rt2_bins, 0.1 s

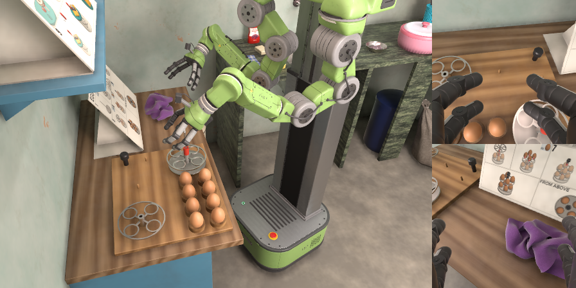R 359 -347 162, 81 21 -55, 25 -97 0, 126, tips 18 -74 147, 18 74 147, -18 74 147, -18 -74 147. L 602 70 230, 61 -36 -70, -48 -88 3, 48, tips 18 32 146, 18 -32 147, -18 -33 147, -18 32 147. Base. Camera 930 852 884, -41 -65 -63, -84 54 -1

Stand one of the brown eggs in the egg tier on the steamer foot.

0 128 128 128 128 128 128 0 128 128 128 128 128 128 128 128 128 128 128 128 133 145 124 125 124 118 157 128 128 128 128 128 128 128 128 128 128 128 128 128 128 128
